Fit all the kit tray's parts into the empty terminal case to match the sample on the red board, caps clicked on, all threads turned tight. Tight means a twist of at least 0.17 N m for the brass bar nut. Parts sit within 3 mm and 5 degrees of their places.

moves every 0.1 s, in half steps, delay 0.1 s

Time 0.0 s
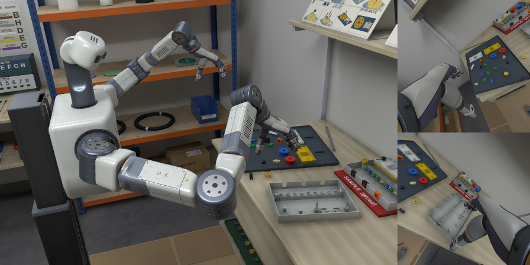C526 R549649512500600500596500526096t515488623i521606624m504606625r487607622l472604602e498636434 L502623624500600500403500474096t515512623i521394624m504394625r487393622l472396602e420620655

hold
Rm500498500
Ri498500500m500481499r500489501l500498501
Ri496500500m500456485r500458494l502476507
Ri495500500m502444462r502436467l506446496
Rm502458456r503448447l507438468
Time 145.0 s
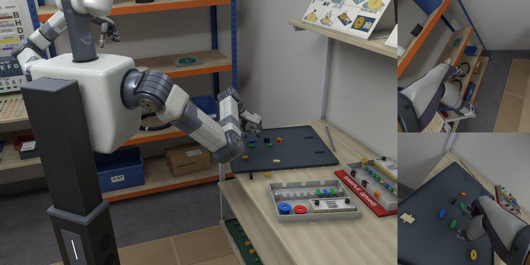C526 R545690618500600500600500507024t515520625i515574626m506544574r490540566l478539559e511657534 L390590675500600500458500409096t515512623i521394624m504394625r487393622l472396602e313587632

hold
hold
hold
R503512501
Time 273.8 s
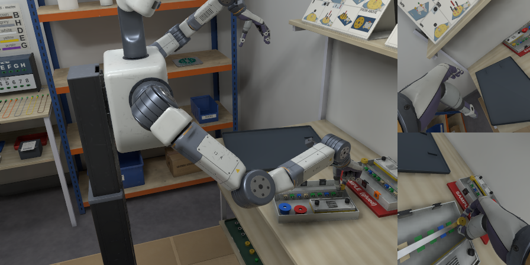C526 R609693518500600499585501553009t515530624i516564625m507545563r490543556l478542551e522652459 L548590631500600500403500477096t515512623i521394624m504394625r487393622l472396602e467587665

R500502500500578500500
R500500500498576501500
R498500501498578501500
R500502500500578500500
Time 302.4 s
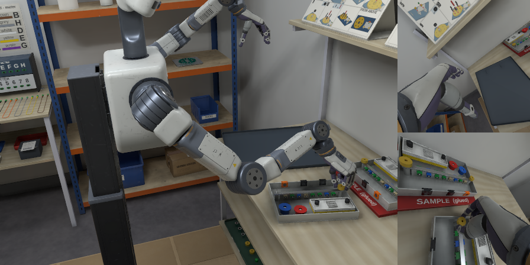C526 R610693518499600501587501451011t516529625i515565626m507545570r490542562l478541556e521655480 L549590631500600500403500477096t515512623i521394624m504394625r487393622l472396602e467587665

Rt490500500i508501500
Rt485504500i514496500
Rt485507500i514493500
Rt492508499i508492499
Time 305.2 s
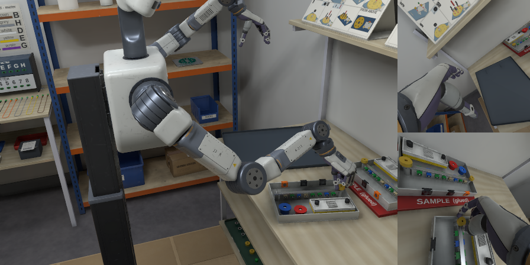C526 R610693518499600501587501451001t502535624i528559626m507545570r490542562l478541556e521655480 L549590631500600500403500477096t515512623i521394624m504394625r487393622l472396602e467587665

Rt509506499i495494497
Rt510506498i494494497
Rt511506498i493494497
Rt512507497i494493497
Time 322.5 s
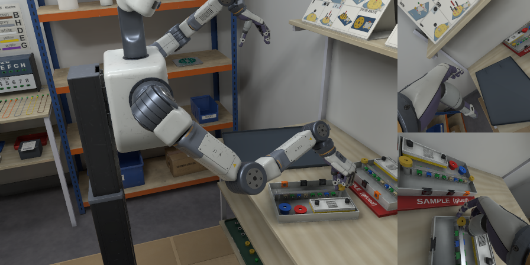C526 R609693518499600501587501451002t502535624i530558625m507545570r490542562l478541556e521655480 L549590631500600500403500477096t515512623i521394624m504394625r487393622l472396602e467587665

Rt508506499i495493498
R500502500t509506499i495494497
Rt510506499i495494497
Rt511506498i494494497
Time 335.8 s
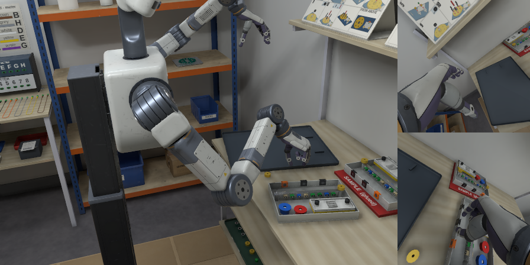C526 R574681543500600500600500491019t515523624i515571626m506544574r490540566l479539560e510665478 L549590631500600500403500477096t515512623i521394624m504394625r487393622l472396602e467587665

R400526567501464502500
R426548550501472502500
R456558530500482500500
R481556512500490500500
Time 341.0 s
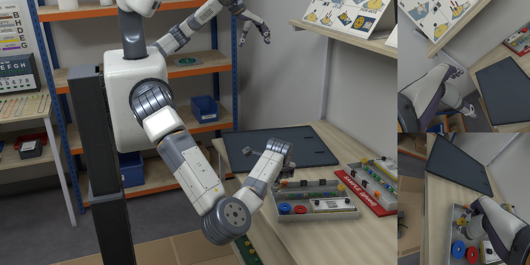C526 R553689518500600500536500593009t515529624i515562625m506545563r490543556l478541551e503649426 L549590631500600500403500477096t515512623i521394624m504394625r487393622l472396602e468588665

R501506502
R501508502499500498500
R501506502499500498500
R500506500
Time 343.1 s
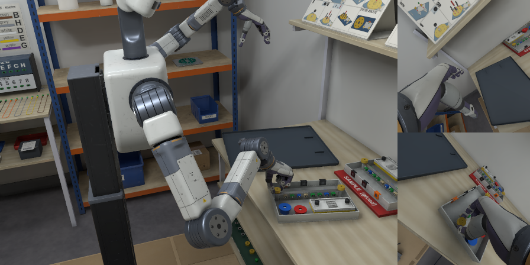C526 R554693518500600499593500536009t514529624i515563625m506545563r490543556l478541551e491665439 L548590631500600500403500477096t515512623i521394624m504394625r487393622l472396602e468588665

R500502500500578500500
R500500500500578500500e491530585
R499500498497572499500
R500500500497546499500t503511497i502490497
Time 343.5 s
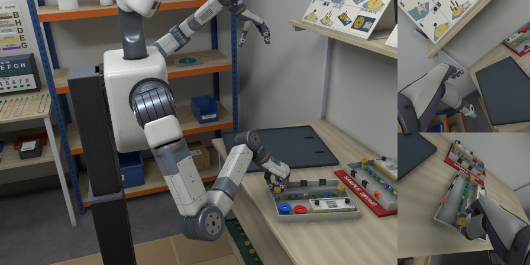C526 R554693518499600500599501484009t515529624i515563625m506545563r490543556l478541551e488673455 L548590631500600500403500477096t515512623i521394624m504394625r487393622l472396602e468588665

R500500500498520501500
hold
hold
hold
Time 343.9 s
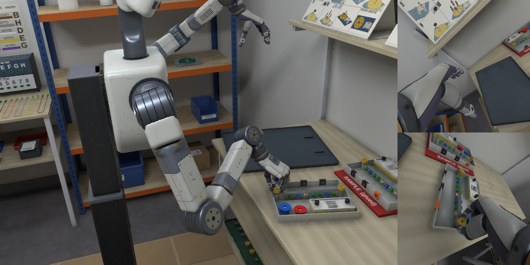C526 R554693518499600499593500464009t515529624i516563625m506545563r490543556l478541551e488674462 L549590631500600500403500477096t515512623i521394624m504394625r487393622l472396602e468588665

Rt500504499i500496499m500500501r500500501l500500501
Rt500496500i500504500m500500502r500499502l500499502
Rt498495500i502505500m500500503r500499503
Rt494497500i507503500m500500503l501499502
Rt488502500i511498500r500500502l501500502
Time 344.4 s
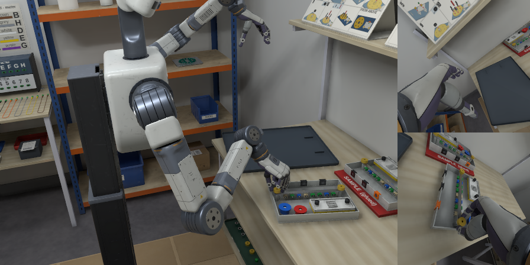C526 R554693518499600499593500464015t514526624i517566625m506545565r490541558l478541553e488674462 L549590631500600500403500477096t515512623i521394624m504394625r487393622l472396602e468588665

Rt486507500i513494500m500500502
Rt490508500i509492500r500500501
Rt498509500i502492499m500500502r500500501l500500501
Rt506510499i496490498
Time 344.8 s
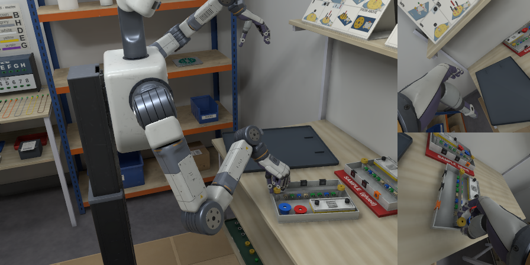C526 R554693518499600499593500464008t500531624i531562625m506545567r490542560l479541554e488674462 L549590631500600500403500477096t515512623i521394624m504394625r487393622l472396602e468588665

Rt509510499i494490497r500500501
Rt509506499i495493498
Ri495494498
Rt509505499i495494498l501500501
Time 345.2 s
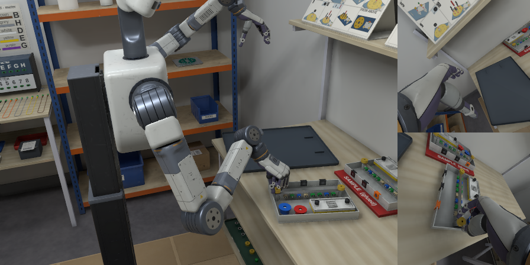C526 R554693518499600499593500464000t502535624i528557625m506545568r490542561l478540555e488674462 L548590631500600500403500477096t515512623i521394624m504394625r487393622l472396602e468588665

Rt510505498i494494497m500500501
Rt511506498i494494497r500500501
Rt512507498i494494497
Rt511508498i494493497
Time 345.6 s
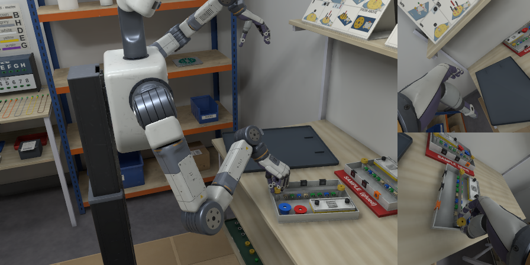C526 R554693518499600499593500464007t507531624i523560625m506545569r490542562l479540556e488674462 L549590631500600500403500477096t515512623i521394624m504394625r487393622l472396602e468588665

Rt511509497i495492497
Rt509510497
Rt505500500i498501500
R500500500t503497500i499504500
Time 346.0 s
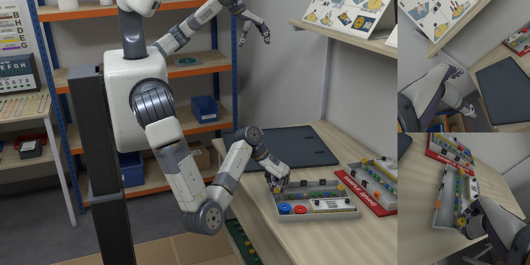C526 R554693518499600499593500464010t514529624i516563625m506545569r490542562l479540556e488674462 L549590631500600500403500477096t515512623i521394624m504394625r487393622l472396602e468588665

Rt501496500i499504500
Rt496497500i504503500
Rt489501500i510500500
Rt485505500i514495500
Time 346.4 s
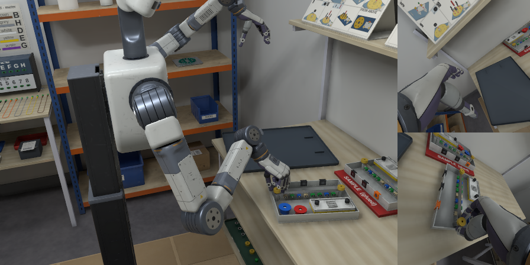C526 R554693518499600499593500464015t516525624i516567625m506545569r490542562l479540556e488674462 L548590631500600500403500477096t515512623i521394624m504394625r487393622l472396602e468588665

Rt486508500i512493500
Rt494508499i505492499
Rt502510499i498491498
Rt508510499i494489498
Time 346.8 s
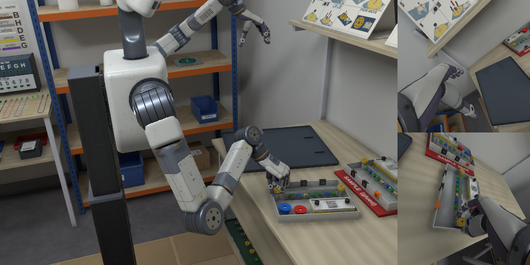C526 R554693518499600499593501464004t500533624i531559625m506545569r490542562l479540556e488674462 L549590631500600500403500477096t515512623i521394624m504394625r487393622l472396602e468588665

Rt510507500i495492498
hold
R500502500t509506499i495494497
Rt510506498i495494497
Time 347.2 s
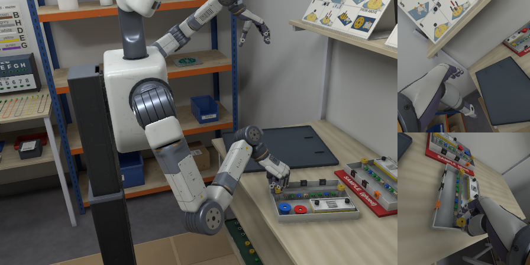C526 R554693518499600499593500464002t503534624i528557625m506545569r490542562l479540556e488674462 L548590631500600500403500477096t515512623i521394624m504394625r487393622l472396602e468588665

Rt511506498i493494497
Rt512506498i493494497
Rt512508498i493493497
Rt512509497i495492497
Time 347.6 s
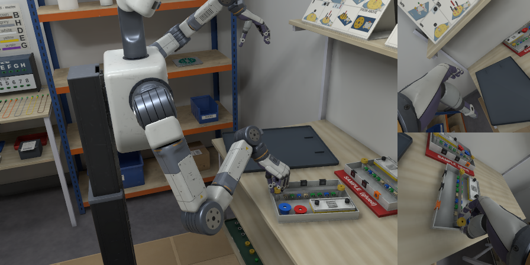C526 R554693518499600499593500464007t506531624i522561625m506545569r490542562l479540556e488674462 L549590631500600500403500477096t515512623i521394624m504394625r487393622l472396602e468588665

Ri497491497
Rt505501499i497500500
Rt503498500i498503500
Rt502496500i499505500
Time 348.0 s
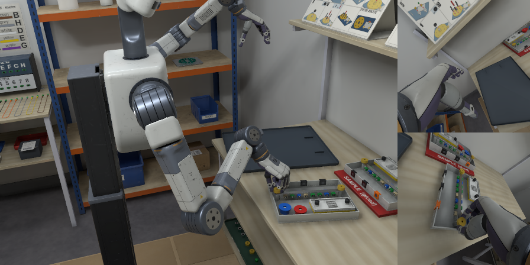C526 R554693518499600499593500464011t515528624i516563625m506545569r490542562l479540556e488674462 L549590631500600500403500477096t515512623i521394624m504394625r487393622l472396602e468588665

Rt499497500i502503500
Rt492499500i508501500
Rt486504500i513497500
Rt485507500i514493500
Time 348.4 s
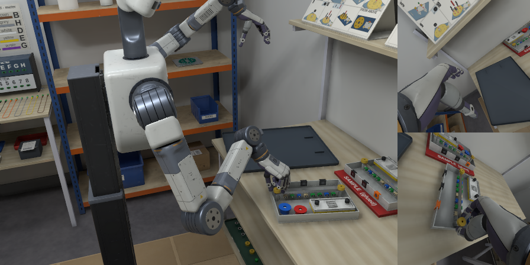C526 R554693518499600499593500464016t514525624i518567626m506545569r490542562l479540556e488674462 L549590631500600500403500477096t515512623i521394624m504394625r487393622l472396602e468588665

Rt491508499i509492499
Rt499509499i501491498
Rt506510499i495490498
Rt508510499i493490498
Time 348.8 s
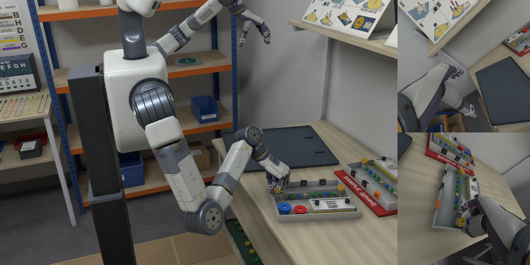C526 R554693518499600499593501464003t500533624i531558625m506545569r490542562l479540556e488674462 L549590631500600500403500477096t515512623i521394624m504394625r487393622l472396602e468588665

Rt509506500i495493499
Rt509506499i495494497
Rt510506499i495494497
Rt510506498i494494496
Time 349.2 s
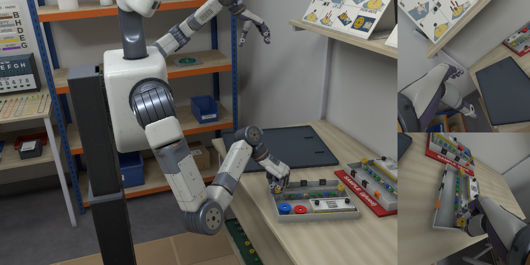C526 R554693518499600499593500464003t503534624i527558625m506545569r490542562l479540556e488674462 L548590631500600500403500477096t515512623i521394624m504394625r487393622l472396602e468588665

Rt512506498i494494497
Rt512507498i494493497
Rt512509497i494492497
Rt510510497i495491497
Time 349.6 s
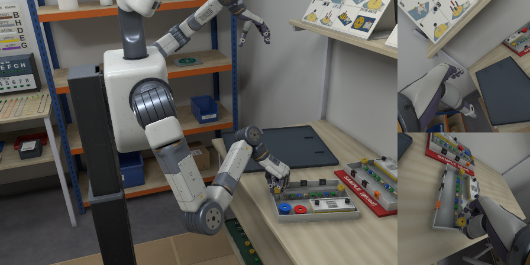C526 R554693518499600499593500464009t509530624i521562625m506545569r490542562l479540556e488674462 L549590631500600500403500477096t515512623i521394624m504394625r487393622l472396602e468588665

hold
Rt504499500i498502500
Rt503497500i499505500
Rt501496500
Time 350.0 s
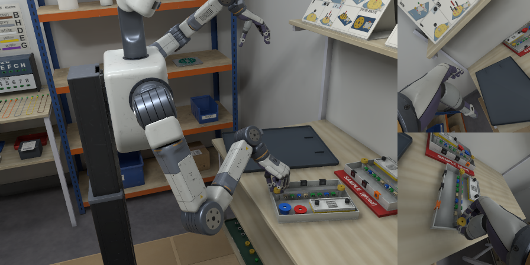C526 R554693518499600499593500464011t515528624i515563625m506545569r490542562l479540556e488674462 L549590631500600500403500477096t515512623i521394624m504394625r487393622l472396602e468588665

Rt495498500i505502500
Rt488502500i511498500
Rt484506500i514494500
Rt488508499i511492499
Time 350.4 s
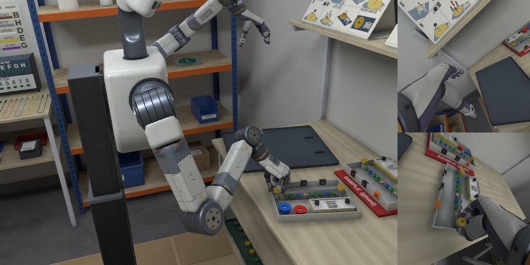C526 R554693518499600499593500464015t511525624i520566625m506545569r490542562l479540556e488674462 L549590631500600500403500477096t515512623i521394624m504394625r487393622l472396602e468588665

Rt496509499i505492499
Rt504510499i498491498
Rt508510499i494490498
Rt509507500i494493498
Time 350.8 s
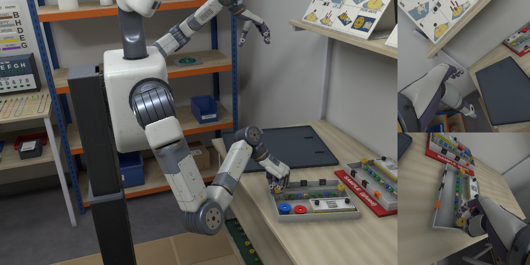C526 R554693518499600499593501464001t501534624i530557625m506545569r490542562l479540556e488674462 L548590631500600500403500477096t515512623i521394624m504394625r487393622l472396602e468588665

hold
Rt509506499i495494497
Rt510506498i495494497
Rt512506498i494494497
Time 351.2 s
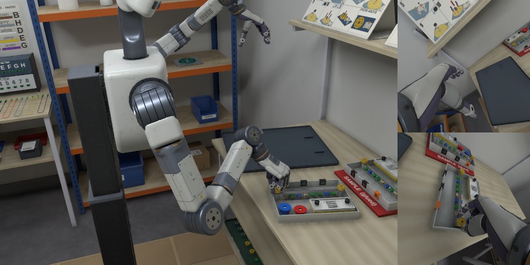C526 R554693518499600499593500464003t503534624i527558625m506545569r490542562l479540556e488674462 L549590631500600500403500477096t515512623i521394624m504394625r487393622l472396602e468588665

Rt512507498i493494497
Rt512508497i493493497
Rt511509497
Rt509510497i497491497
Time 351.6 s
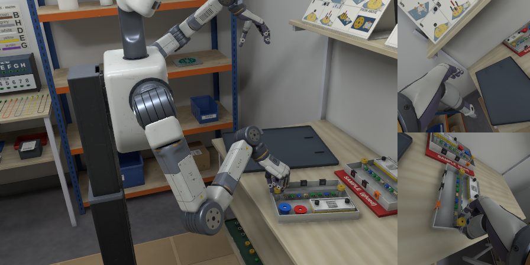C526 R554693518499600499593500464009t509530624i520562625m506545569r490542562l479540556e488674462 L549590631500600500403500477096t515512623i521394624m504394625r487393622l472396602e468588665

Rt505500500i498501500
Rt503498500i498504500
Rt502496500i499505500
Rt497497500i502503500
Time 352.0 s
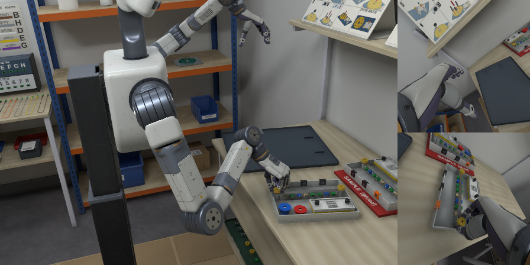C526 R554693518499600499593500464013t516527624i515565625m506545569r490542562l479540556e488674462 L548590631500600500403500477096t515512623i521394624m504394625r487393622l472396602e468588665

Rt491500500i509500500
Rt485505500i514495500
Rt486508500i514493500
Rt492508499i507492499
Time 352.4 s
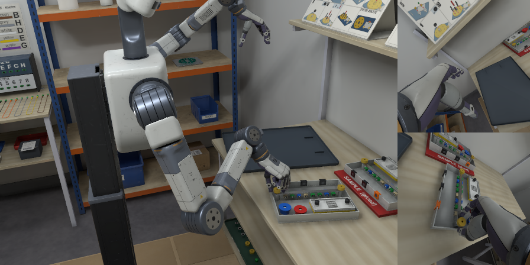C526 R554693518499600499593500464014t508526624i524566625m506545569r490542562l479540556e488674462 L549590631500600500403500477096t515512623i521394624m504394625r487393622l472396602e468588665

Rt501509499i499491499
Rt507510499i494490498
Rt508510499i494490498
Rt509506500i495493498
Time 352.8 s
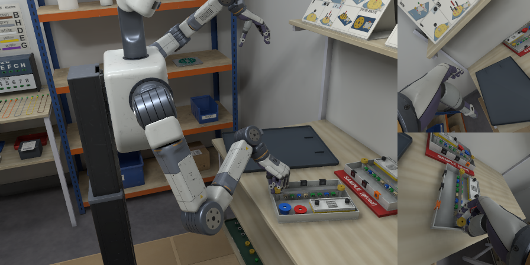C526 R554693518499600499593500464001t501535624i529557625m506545569r490542562l479540556e488674462 L549590631500600500403500477096t515512623i521394624m504394625r487393622l472396602e468588665

Rt509506499i495494497
Rt510506499i495494497
Rt511506498i494494497
Rt512506498i494494497
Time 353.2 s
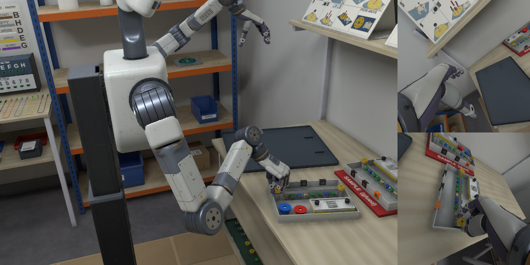C526 R554693518499600499593500464003t503533624i526558625m506545569r490542562l479540556e488674462 L549590631500600500403500477096t515512623i521394624m504394625r487393622l472396602e468588665

Rt512507498i493493497
Rt511509497i494492497
Rt510510497
hold
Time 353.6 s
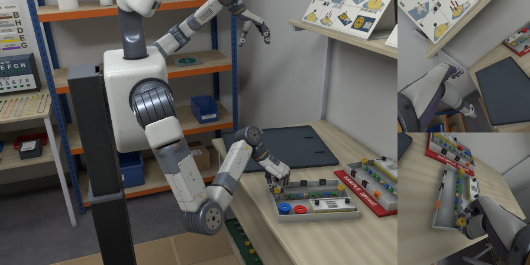C526 R554693518499600499593500464009t511529624i518562626m506545569r490542562l479540556e488674462 L549590631500600500403500477096t515512623i521394624m504394625r487393622l472396602e468588665

Rt504499500i498502500
Rt502496500i498505500
Rt500496499i500504499
Rt493498499i506502499
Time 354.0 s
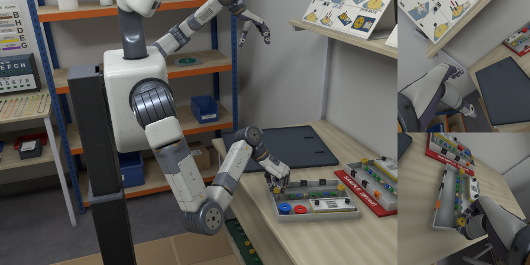C526 R554693518499600499593500464014t516526624i515565625m506545569r490542562l479540556e488674462 L548590631500600500403500477096t515512623i521394624m504394625r487393622l472396602e468588665

Rt487503500i512498500
Rt485507500i515494500
Rt490508500i510492500
Rt498509499i503492499
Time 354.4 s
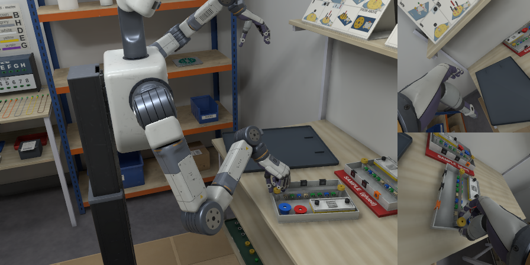C526 R554693518499600499593501464012t504528624i527564625m506545569r490542562l479540556e488674462 L549590631500600500403500477096t515512623i521394624m504394625r487393622l472396602e468588665

Rt505510499i496490498
Rt508510499i494490498
Rt509506500i495493498
Ri495494498
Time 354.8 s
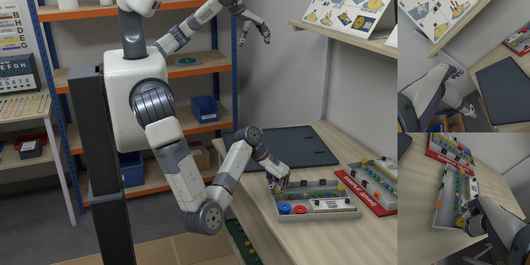C526 R554693518499600499593500464001t502535624i529557625m506545569r490542562l479540556e488674462 L548590631500600500403500477096t515512623i521394624m504394625r487393622l472396602e468588665

Rt509506499i494494497
Rt510506498i494494497
Rt511506498i494494497
Rt512507498i494493497
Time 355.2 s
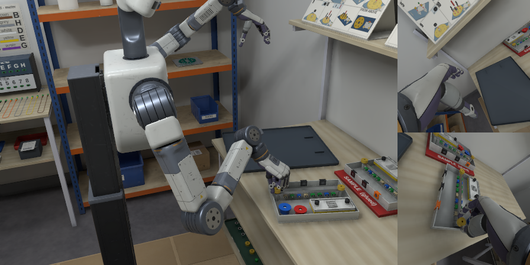C526 R554693518499600499593500464005t504533624i525559625m506545569r490542562l479540556e488674462 L549590631500600500403500477096t515512623i521394624m504394625r487393622l472396602e468588665

Rt512508497i494492497
Rt511510497i495492497
Rt509511497
Rt504500500i497501500
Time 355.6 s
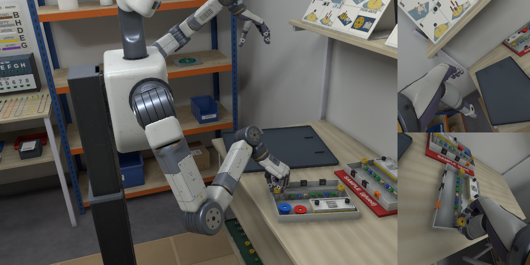C526 R554693518499600499593500464010t513529624i517562625m506545569r490542562l479540556e488674462 L549590631500600500403500477096t515512623i521394624m504394625r487393622l472396602e468588665

Rt503497500i499504500
Rt501496500i499504500
Rt496497500i504503500
Rt489501500i510500500
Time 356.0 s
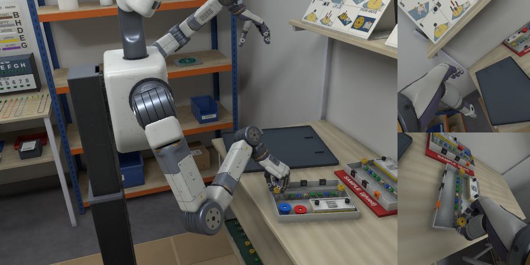C526 R554693518499600499593500464014t517526624i515566625m506545569r490542562l479540556e488674462 L548590631500600500403500477096t515512623i521394624m504394625r487393622l472396602e468588665

Rt485505500i514495500
Rt487508500i513493500
Rt494509499i505492499
Rt502510499i498491498
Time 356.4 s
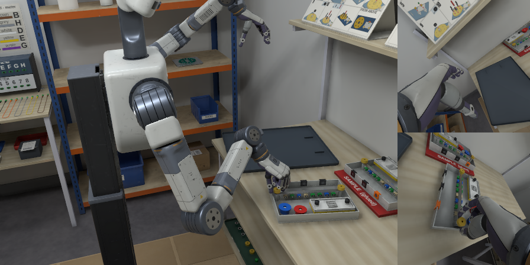C526 R554693518499600499593500464008t501530624i531562626m506545569r490542562l479540556e488674462 L549590631500600500403500477096t515512623i521394624m504394625r487393622l472396602e468588665

Rt508510498i494489497
Rt510507500i495492498
Ri495493498
Rt509506499
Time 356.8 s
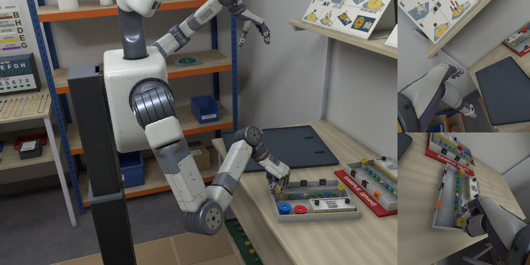C526 R554693518499600499593500464002t503534624i528557625m506545569r490542562l479540556e488674462 L549590631500600500403500477096t515512623i521394624m504394625r487393622l472396602e468588665

Rt510506498i495494497
Rt511506498i494494497
Rt512506498i493494497
Rt512508498i493493497
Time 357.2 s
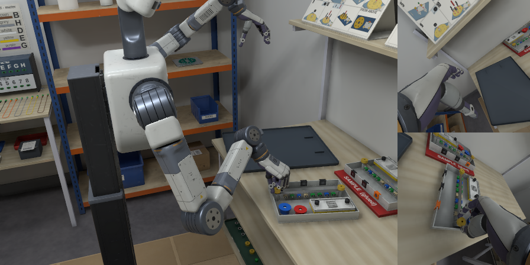C526 R554693518499600499593500464006t505531624i524560625m506545569r490542562l479540556e488674462 L549590631500600500403500477096t515512623i521394624m504394625r487393622l472396602e468588665

Rt511509497i494492497
Rt510510497
Rt505501500i497500500
Rt503498500i498503500
